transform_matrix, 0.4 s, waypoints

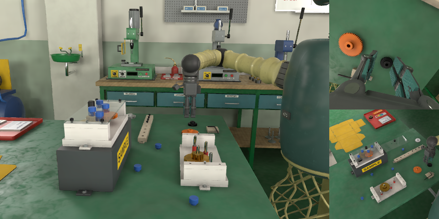R 526 -288 919, 0 0 -100, -6 -100 0, 45. Base. Camera 761 1029 1271, -9 -97 -25, -100 9 2
matrix: 0.998 -0.058 -0.003 0.526 -0.058 -0.998 0.005 -0.288 -0.003 -0.005 -1.000 0.919; gripper: 0.045
base: 0.000 0.000 0.000

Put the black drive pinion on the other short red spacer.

matrix: 0.999 -0.051 -0.003 0.523 -0.051 -0.999 -0.004 -0.307 -0.003 0.004 -1.000 0.916
